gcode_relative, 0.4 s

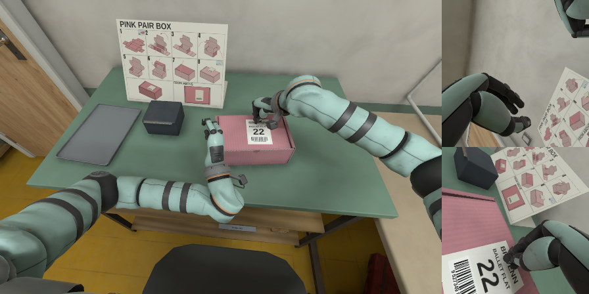R 544 -63 960, 6 5 -100, 79 61 8, 0, tips 11 46 101, 17 40 105, 2 39 104. L 450 82 1015, 85 46 -26, -33 8 -94, 14, tips 13 -26 104, 18 -52 105, 3 -53 105. Base. Head 6 50. Camera 109 9 1408, 58 6 -81, 10 -100 -1

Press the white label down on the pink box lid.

T1 G91 G1 X0.2 Y-1.1 Z-10.8 A-0.1 B0.0 C-0.1 S0.0
T1 M100 (thumb) -3.3 -19.3 7.1
T1 M100 (index) 3.6 13.2 6.4
T1 M100 (middle) -0.9 5.8 3.2
T2 G91 G1 X0.4 Y0.3 Z-0.2
